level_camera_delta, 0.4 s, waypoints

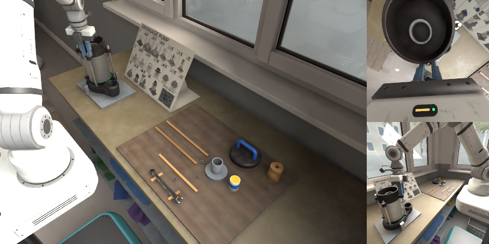R -438 571 1068, -1 100 0, 99 1 -14, 17. Base. Camera 809, 0 68 73, 100 1 0

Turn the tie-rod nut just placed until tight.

R502499500501442500492 B500500500
